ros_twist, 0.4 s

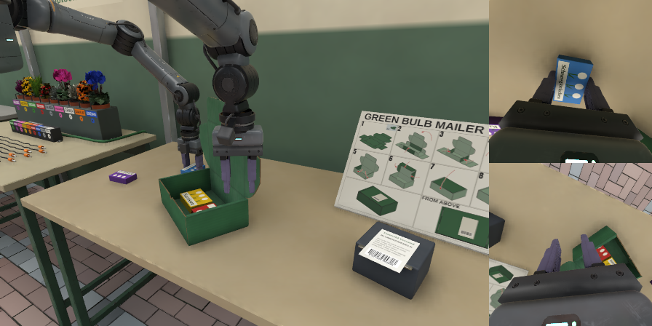R 528 -259 188, 0 0 -100, -95 32 0, 40. L 500 289 17, 0 0 -100, 65 -76 0, 54. Base. Camera 374 -795 458, 28 89 -37, 95 -31 -3

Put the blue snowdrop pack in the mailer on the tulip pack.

right_twist: {linear: {x: 0.000, y: 0.000, z: 0.000}, angular: {x: 0.00, y: 0.00, z: 0.00}}
right_gripper: {position: 0.040}
left_twist: {linear: {x: 0.000, y: 0.001, z: 0.127}, angular: {x: 0.00, y: 0.00, z: 0.00}}
left_gripper: {position: 0.051}
cmd_vel: {linear: {x: 0.000, y: 0.000}, angular: {z: 0.000}}
